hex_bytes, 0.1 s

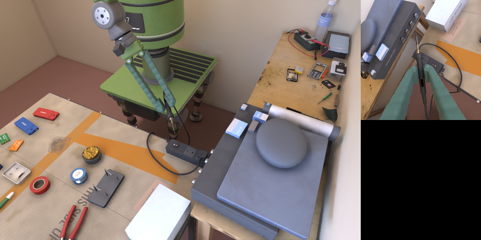R -72 566 609, 47 82 -34, -88 42 -21, 15. Camera 783, -3 73 68, 100 4 0

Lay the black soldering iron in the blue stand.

89990380E7EA8618CFFF5
